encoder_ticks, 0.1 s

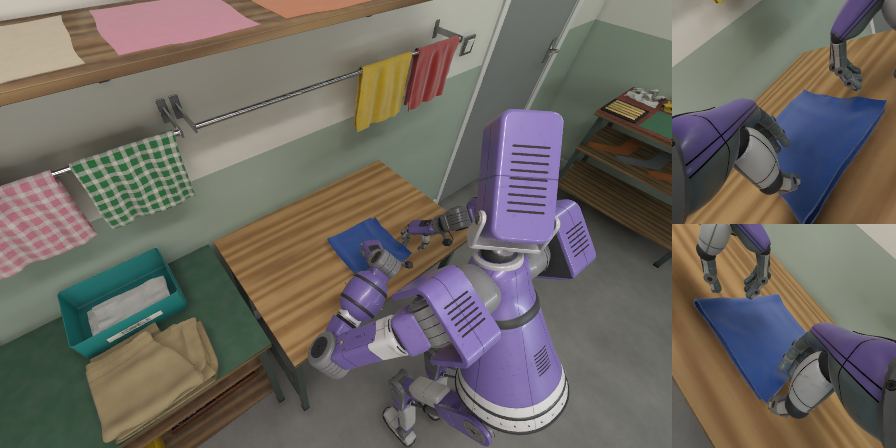R joints 68 63 -70 141 29 -67 53, 378 -126 82, 3 0 -100, 89 45 2, 37, tips 15 21 124, 21 73 125, 4 73 125, -12 74 122. L joints 51 40 -54 137 14 -78 46, 406 46 87, 15 -8 -99, -90 41 -17, 38, tips 15 -20 124, 21 -73 125, 4 -73 125, -13 -74 122. Torso joints 435. Base. Camera -60 556 1052, 53 -39 -75, -57 -82 2
2823,2760,1254,3655,2380,1285,2653,37,15,21,124,21,73,125,4,73,125,-12,74,122,2631,2504,1432,3606,2211,1161,2574,38,15,-20,124,21,-73,125,4,-73,125,-13,-74,122,435,0,0,2048

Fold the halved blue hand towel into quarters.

2791,2703,1255,3660,2283,1192,2759,37,15,20,125,21,72,125,4,73,125,-12,73,122,2607,2478,1429,3616,2150,1082,2631,37,15,-20,124,21,-72,125,4,-73,125,-13,-73,122,435,0,0,2048
